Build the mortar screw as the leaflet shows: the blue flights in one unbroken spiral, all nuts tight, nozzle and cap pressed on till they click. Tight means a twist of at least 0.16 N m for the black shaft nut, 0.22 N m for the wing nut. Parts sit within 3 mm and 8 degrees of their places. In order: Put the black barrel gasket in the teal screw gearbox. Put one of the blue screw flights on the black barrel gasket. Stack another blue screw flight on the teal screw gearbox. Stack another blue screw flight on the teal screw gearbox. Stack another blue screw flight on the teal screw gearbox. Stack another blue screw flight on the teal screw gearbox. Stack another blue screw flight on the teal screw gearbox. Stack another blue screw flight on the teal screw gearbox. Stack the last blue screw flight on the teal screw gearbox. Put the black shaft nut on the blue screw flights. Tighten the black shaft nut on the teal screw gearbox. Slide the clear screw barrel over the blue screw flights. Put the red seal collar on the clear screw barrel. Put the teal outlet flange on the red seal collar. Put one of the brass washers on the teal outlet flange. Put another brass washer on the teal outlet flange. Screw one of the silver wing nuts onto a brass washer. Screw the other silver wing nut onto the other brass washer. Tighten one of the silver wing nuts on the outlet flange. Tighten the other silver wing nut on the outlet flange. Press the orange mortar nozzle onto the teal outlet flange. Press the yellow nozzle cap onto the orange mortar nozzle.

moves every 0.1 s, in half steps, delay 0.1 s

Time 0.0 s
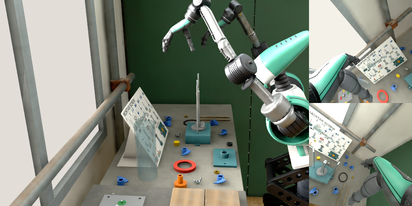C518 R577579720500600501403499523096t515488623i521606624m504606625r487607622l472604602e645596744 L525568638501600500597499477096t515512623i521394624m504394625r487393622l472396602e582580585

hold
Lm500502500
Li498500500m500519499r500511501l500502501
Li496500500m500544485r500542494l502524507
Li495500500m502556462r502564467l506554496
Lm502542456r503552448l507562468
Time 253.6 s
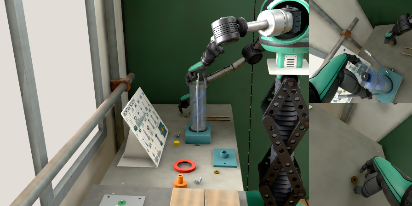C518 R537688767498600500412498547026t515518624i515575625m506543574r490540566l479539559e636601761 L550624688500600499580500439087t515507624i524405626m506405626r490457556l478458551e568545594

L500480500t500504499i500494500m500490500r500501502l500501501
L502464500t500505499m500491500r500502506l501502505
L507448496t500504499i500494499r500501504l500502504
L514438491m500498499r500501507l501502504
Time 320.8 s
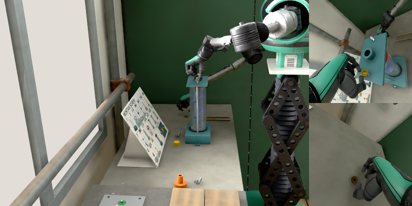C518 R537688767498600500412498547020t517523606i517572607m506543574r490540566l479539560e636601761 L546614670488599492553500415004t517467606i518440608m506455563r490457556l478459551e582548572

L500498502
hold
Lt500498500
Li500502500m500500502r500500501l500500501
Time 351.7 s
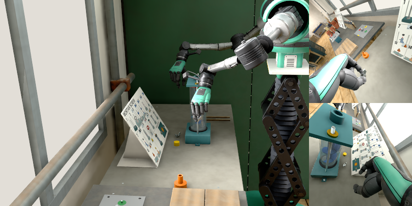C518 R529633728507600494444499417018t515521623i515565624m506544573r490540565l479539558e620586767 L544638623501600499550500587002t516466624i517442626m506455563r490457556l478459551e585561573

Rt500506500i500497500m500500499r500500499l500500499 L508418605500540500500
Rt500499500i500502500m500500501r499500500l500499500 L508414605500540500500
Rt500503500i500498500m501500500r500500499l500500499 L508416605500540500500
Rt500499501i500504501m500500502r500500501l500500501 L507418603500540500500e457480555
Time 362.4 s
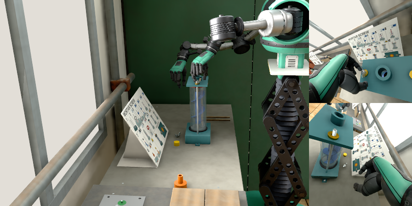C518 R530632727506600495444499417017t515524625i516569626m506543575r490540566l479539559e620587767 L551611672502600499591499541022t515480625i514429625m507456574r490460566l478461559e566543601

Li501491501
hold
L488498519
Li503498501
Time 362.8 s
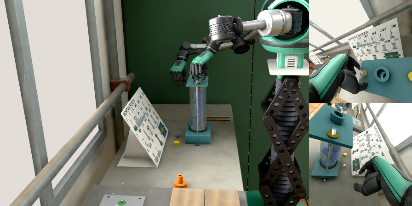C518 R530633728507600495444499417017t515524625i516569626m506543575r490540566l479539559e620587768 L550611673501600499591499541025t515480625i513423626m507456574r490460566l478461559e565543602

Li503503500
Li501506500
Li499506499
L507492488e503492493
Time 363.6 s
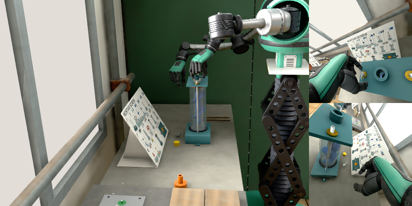C518 R529633729507600494443499418017t515524625i516569626m506543575r490540566l479539559e620587768 L551608673501600500592499538023t515479625i518426626m506456574r490460566l478461559e566540600

L466410475500548500500t501483496i501516496r500500497
L428424463500570500500m500500497r500500497l501499497
L404434459500578500500t499503501i499497501m500500502r500500502l500501502
L395440456500580500500t499512503i499488503r500500502e564488411
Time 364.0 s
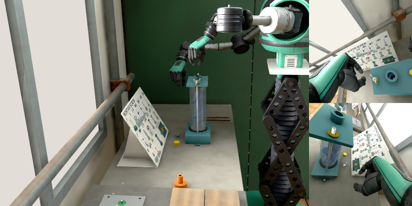C518 R530633728507600494444499417017t515524625i516569626m506543575r490540566l479539559e620587767 L545591668501600500599499511000t516464621i517443622m507456571r490460563l479460557e572533586

L397442456500580500500
L406446458502574501500i499494501m500500501r500500501
L417452462502566501500
L433462468502554501500
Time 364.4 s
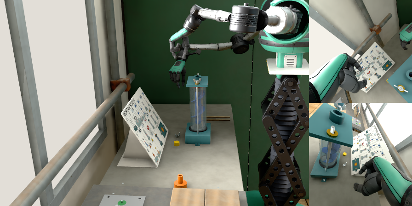C518 R529633728507600494444499417017t515524625i516569626m506543575r490540566l479539559e620586768 L525579660502600499590497457016t515475624i516431625m507456574r490460565l479461559e582532573

L448470477502540501500
L466482487502524501500
L487492495500512502500
hold
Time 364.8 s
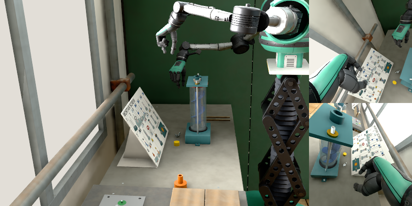C518 R529633728507600494444499417017t515524625i516569626m506543575r490540566l479539559e620586768 L513573655502600500574498432017t515476624i515431625m507456574r490460566l479461560e582532573

hold
hold
hold
hold
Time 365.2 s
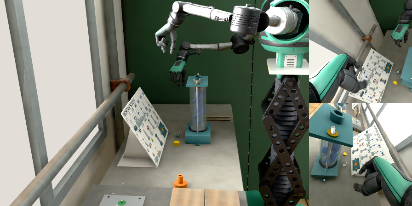C518 R529633728507600494444499417017t515524625i516569626m506543575r490540566l479539559e620586768 L513573655501600500572499431017t515476624i515431625m507456574r490460566l479461560e582533573

L500502500
hold
hold
hold
R500500500 L500500500
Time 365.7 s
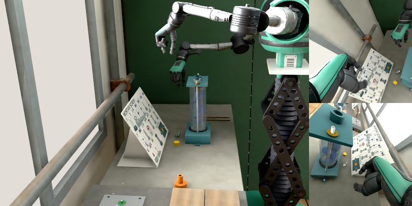C518 R529633728507600494444499417017t515524625i516569626m506543575r490540566l479539559e620586767 L513573655501600500572499431017t515476624i515431625m507456574r490460566l479461560e582533573

R500506500e500508498 L500506500e498512500
R500516500e501522496 L500516500e496534501
R502530500e501538494 L500530500e496554501
R500540500e501548496 L500540500e494566501
R500548500e501554496 L500548500e494572501
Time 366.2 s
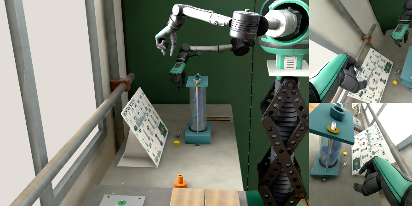C518 R529636728507600494443499417017t515524625i516569626m506543575r490540566l479539559e620590767 L513577655501600500572499431017t515476624i515431625m507456574r490460566l479461560e581538573

R500556500e501556494 L500556500e494576501
R500550500e499552496 L500550500e496568501
R500544500e498548500 L500544500e496558501
R500540500e499548502 L500540500e494556501
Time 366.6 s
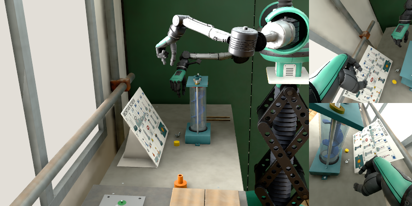C518 R529648728507600494444499417017t515524625i516569626m506543575r490540566l479539559e620601765 L513588655501600500572499431017t515476624i515431625m507456574r490460566l479461560e580553573

R500542500e498550500 L500544500500500498500e494558501
R500540500e498550500 L500540500e494556501
R500542500e499548502 L500542500e494556501
R502542500e499548502 L500540500e496556499
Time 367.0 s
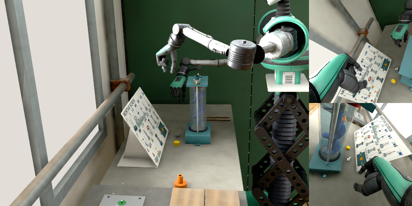C518 R529656728507600494444499417017t515524625i516569626m506543575r490540566l479539559e620612766 L513597655502600499572498431017t515476624i515431625m507456574r490460566l479461560e579565573

R502542500e499548502 L500542500e496556499
R502540500500500498500e499548502 L500540500e494554499
R500542500e497548503 L500542500e494554499
R498544500e499550502 L500544500e494558499
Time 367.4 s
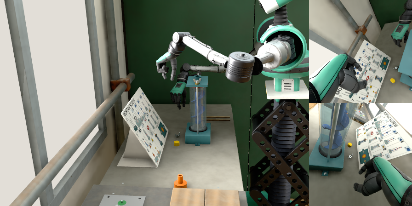C518 R529665728507600494444499417017t515524625i516569626m506543575r490540566l479539559e620622766 L513606655502600499572498431017t515476624i515431625m507456574r490460566l479461560e578577573

R500542500e499550504 L500542500e494558499
R500542500e499550504 L500542500e494558499
R500542500e499550504 L500540500e494558499
R500540500e499550504 L502540500e494558499
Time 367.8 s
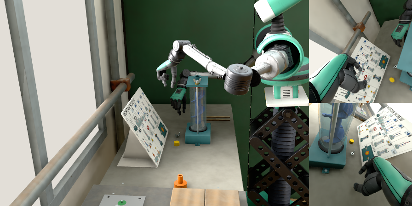C518 R529674728508600494443499418017t515524625i516569626m506543575r490540566l479539559e619632767 L513615655502600499572498431017t515476624i515431625m507456574r490460566l479461560e577588573

R500536500e499550506 L502538500e492558500
R500530500e498550509 L502532500e490558502
R500522500500500502500e498542509 L500522500e491552504
Re499524504 L500510502e493536506
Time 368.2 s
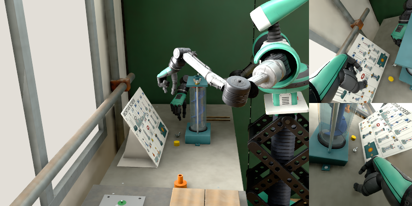C518 R529683728507600494443499418017t515524625i516569626m506543575r490540566l479539559e619645769 L513623655502600499572498431017t515476624i515431625m507456574r490460566l479461560e575603573

L502500501500500502500e499516502
hold
hold
hold
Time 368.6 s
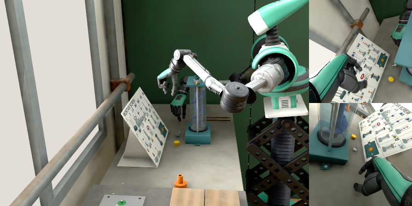C518 R529683728506600494444499417017t515524625i516569626m506543575r490540566l479539559e619645769 L513623655501600500572499431017t515476624i515431625m507456574r490460566l479461560e575605574

R499502496500498500500
R495498481500486500500
R492494457502472501500 L500500500
R487488427503454505500
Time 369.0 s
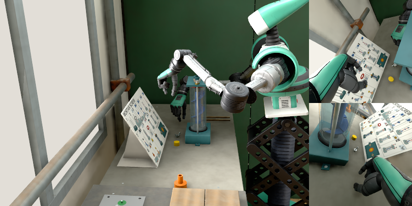C518 R529683727507600494447499416017t515524625i516569626m506543575r490540566l479539559e618645768 L513623655501600500572499431017t515476624i515431625m507456574r490460566l479461560e575605574

R484484403502440508500
R480482386502428508500
R479484382502424508500
R480494394500432508500
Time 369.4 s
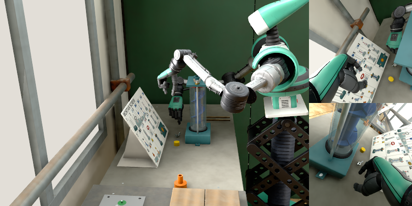C518 R525680709503600499484500401017t515524625i516569626m506543575r490540566l479539559e604640757 L513623655501600499572499431017t515476624i515431625m507456574r490460566l479461560e575605574

R485510415497446507500
R492526448499466504500
R497532476499484502500
R499522496
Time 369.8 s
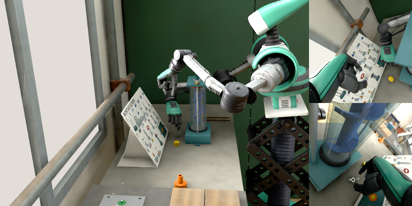C518 R521682691499600500525501403017t515524625i516569626m506543575r490540566l479539559e591631739 L513623655501600500572499431017t515476624i515431625m507456574r490460566l479461560e575605574

R500508500
hold
hold
R500508500502498500500
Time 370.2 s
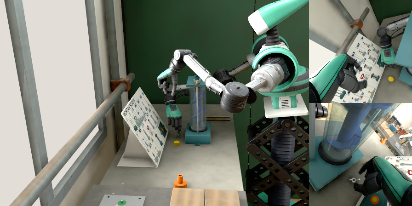C518 R521684690499600500525500403017t515524625i516569626m506543575r490540566l479539559e591631739 L513623655501600500572499431017t515476624i515431625m507456574r490460566l479461560e575605574

R500516500502496500500e497490497
R500530500e495490497
R498536500e497490495
R500532500e499494494
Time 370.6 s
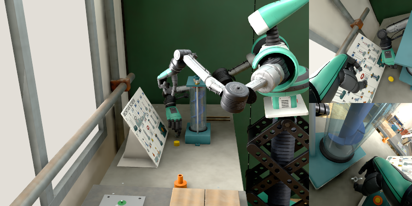C518 R521689690499600501527501404017t515524625i516569626m506543575r490540566l479539559e590630738 L513623655501600500572499431017t515476624i515431625m507456574r490460566l479461560e575605574

R500520500e499496496
R500510500
hold
Ri499501500 L500500500
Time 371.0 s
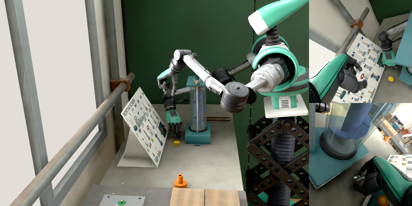C518 R521692690499600500527501404017t515524625i516568626m506543575r490540566l479539559e589629737 L513623655501600500572499431017t515476624i515431625m507456574r490460566l479461560e575605574

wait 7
Rt500506500i500495500
hold
Rt500506500i500494500
Rt500505500i501493500
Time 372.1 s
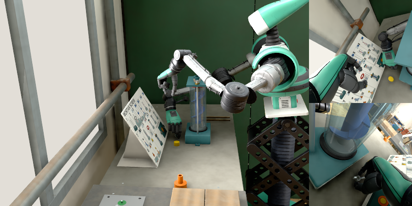C518 R521692690499600500527501404011t515529625i515566626m506543575r490540566l479539559e589629737 L513624655501600500572499431017t515476624i515431625m507456574r490460566l479461560e575605574

Rt500505500i501493500
R500502502t500505500i501493500
Rt500505500i501493500
R500502502t500504499i501493498
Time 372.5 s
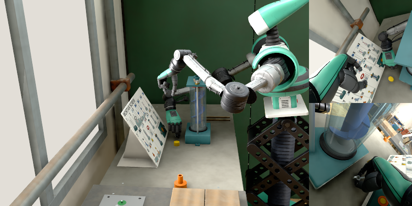C518 R521692690499600500527500404004t515533625i516561627m506543575r490540566l479539559e589629737 L513624655501600500572499431017t515476624i515431625m507456574r490460566l479461560e575605574

R500502502t501510496i502487495m500500497r500501498l500500498
R500500502t502517493i503482492r500500497l501500497
Rt502519493m500500497
Ri503483493m500500497r500500497l501501497
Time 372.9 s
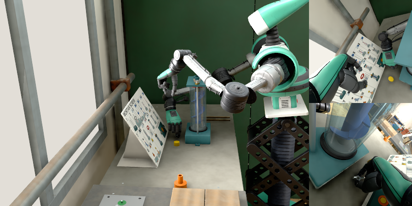C518 R521692690499600500527501404002t515534624i516558626m506544572r490540564l479539557e589629737 L513624655501600500572499431017t515476624i515431625m507456574r490460566l479461560e575605574

Rm500500497r500500497
Rm500500497l500500498
Rm500500497r500500497l500500498
R500488500
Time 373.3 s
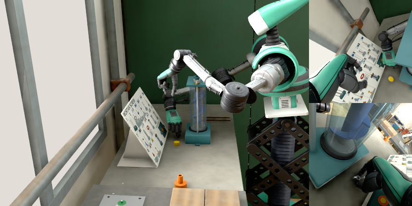C518 R521692690499600501527501404002t515534624i517558626m506544569r490540561l479540555e589629737 L513624655501600500572499431017t515476624i515431625m507456574r490460566l479461560e575605574

R500470500m500500497r500501497l500501498
R499444506
R501420512498502500500m500500497l500501498
R499400521500506500500r499501498
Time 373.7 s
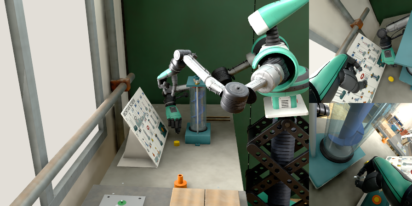C518 R521684691499600500527501404002t515534624i517558626m506544565r490541558l479541552e589629740 L513624655501600500572499431017t515476624i515431625m507456574r490460566l479461560e575605574

R498386527500508500500
R497378531500508500500t504519494m500501498l500501499
R496376536500506498500r500502499e492460535
R498376535500506498500e488450536
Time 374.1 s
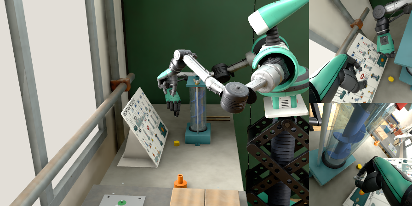C518 R521661697498600500522500402002t515534624i517558626m506544563r490542556l478542551e590625749 L513624655501600500572499431017t515476624i515431625m507456574r490460566l479461560e575605574

R498376535500508498500e487438540
R500378535500508500500e490428543
R500376535500510500500e489428533
R501376533500510498500e492436520
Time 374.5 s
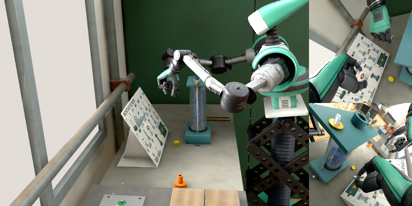C518 R521635704498600500517500401003t516534625i517558626m506545562r490543556l478542551e587613757 L513624655501600500572499431017t515476624i515431625m507456574r490460566l479461560e575605574

R505376532500510498500e490440510
R507374529500510500500e494440508
R512374526500510500500e495438505
R526380515500510500500e500444508
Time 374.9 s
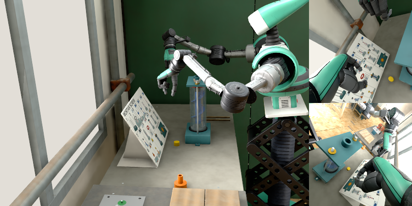C518 R522609710498600500509500400003t516534625i517558626m506545562r490543556l478542551e586600761 L513624655501600500572499431017t515476624i515431625m507456574r490460566l479461560e575605574

R543384500500512500500e505452513
R563412479500514500500e515466531
R586456455500514500500e523496544
R599504448500518498500
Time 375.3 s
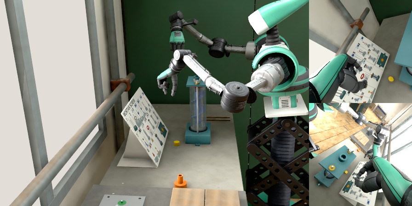C518 R535588707498600500499500400003t516534625i517558626m506545562r490543556l478542551e589591767 L513624655501600500572499431017t515476624i515431625m507456574r490460566l479461560e575605574

R599538457500524498500
R580556482498530499500
R554564512498532499500
R529558526498524499500
